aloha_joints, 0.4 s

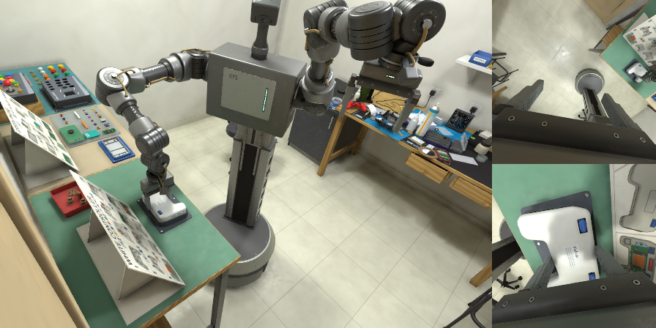R joints 92 21 -117 100 -64 -2 -76, 499 -173 58, 0 0 -100, 90 -45 0, 78. L joints 146 -6 141 60 -80 115 70, 481 412 617, 0 0 -100, 0 -100 0, 110. Torso joints 812. Camera 1126 328 914, -74 -21 -63, -37 92 12
[2.554, -0.097, 2.464, 1.056, -1.388, 2.001, 1.218, 1.00, 1.613, 0.374, -2.041, 1.753, -1.114, -0.040, -1.320, 0.71, 0.812]

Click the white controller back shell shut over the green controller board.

[2.543, -0.096, 2.462, 1.041, -1.373, 2.007, 1.234, 1.00, 1.582, 0.365, -2.052, 1.717, -1.097, -0.055, -1.344, 0.62, 0.812]
